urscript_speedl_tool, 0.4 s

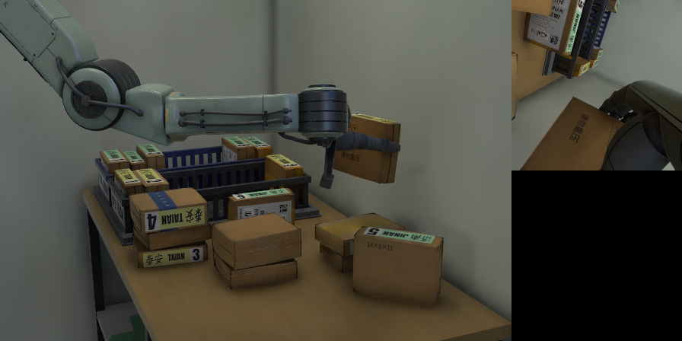R 187 289 1213, 75 33 57, -61 0 80, 115, tips 20 -17 145, 27 129 146, 5 128 148, -16 128 144. Base. Camera 521, 0 27 96, 100 1 0

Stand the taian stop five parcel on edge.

speedl(in_tool([0.098, 0.000, 0.035, 0.00, 0.00, 0.00]), a=5)
rq_move(10)
set_thumb([0.000, 0.000, 0.000])
set_index([-0.002, 0.003, -0.003])
set_middle([0.000, 0.000, 0.000])
set_ring([0.000, 0.000, 0.000])
set_base([0.000, 0.000, 0.000])
